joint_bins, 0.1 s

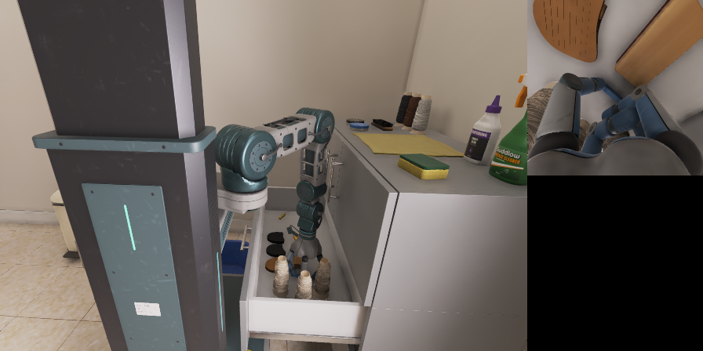R joints 109 -66 77 107 3 0 56, 188 -347 20, -9 1 -100, -16 -99 0, 56, tips 0 -36 158, -13 0 122, 0 39 158, 23 0 95. Torso joints 339. Camera -556 -229 715, 92 4 -38, 5 -100 1

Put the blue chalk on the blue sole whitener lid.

128 128 126 129 128 128 128 65 128 128 128 128 128 128 128 128 128 128 128 128 128
